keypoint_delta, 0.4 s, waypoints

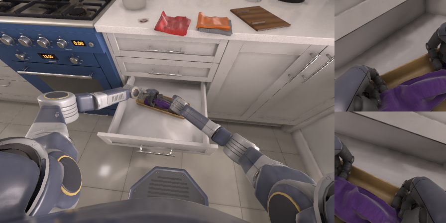R 23 685 478, -28 95 10, 35 0 94, 18, tips 16 23 106, 17 68 106, 7 44 71, -10 40 64, -21 39 57. L -74 686 514, 28 95 -11, -36 0 -93, 18, tips 16 -23 105, 17 -68 106, 7 -44 71, -10 -40 64, -21 -40 58. Base. Head 6 57. Camera 703, 0 84 54, 100 0 0

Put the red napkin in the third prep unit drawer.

R500491500495501489503501511t499493503i499510503m500500502r500500501l500500501 L500492500495499489504499512t500508503i499489503m499500502r500500503l500500502 B500500500
